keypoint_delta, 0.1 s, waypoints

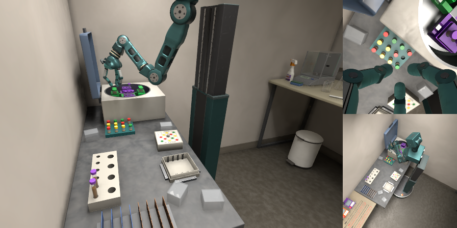R -327 313 1081, -1 100 1, 89 0 46, 28, tips 0 -22 152, 20 11 153, -19 11 152. Base. Camera 610, 1 42 91, 100 -3 0

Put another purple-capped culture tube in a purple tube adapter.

R501492429504500501496500497t500500500i500500500m500500500 B500500500
